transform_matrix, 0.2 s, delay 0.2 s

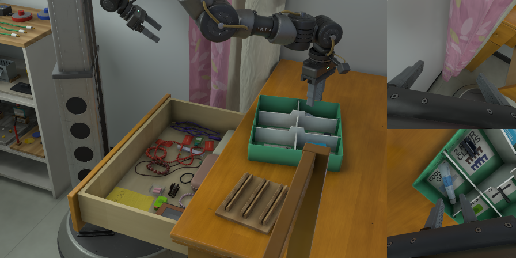R 587 -187 841, 1 0 -100, -74 -67 -1, 32. L 130 363 839, 77 -4 -64, -6 -100 -2, 110. Base. Camera 149 -1378 1526, 6 84 -54, 100 -7 0
right matrix: 0.673 -0.739 0.011 0.587 -0.739 -0.673 -0.002 -0.187 0.009 -0.007 -1.000 0.841; gripper: 0.032
left matrix: 0.634 -0.063 0.771 0.130 -0.053 -0.998 -0.037 0.363 0.772 -0.017 -0.636 0.839; gripper: 0.110
base: 0.000 0.000 0.000

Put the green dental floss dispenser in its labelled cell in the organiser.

right matrix: 0.505 -0.862 0.046 0.494 -0.859 -0.507 -0.069 -0.215 0.082 -0.005 -0.997 0.860
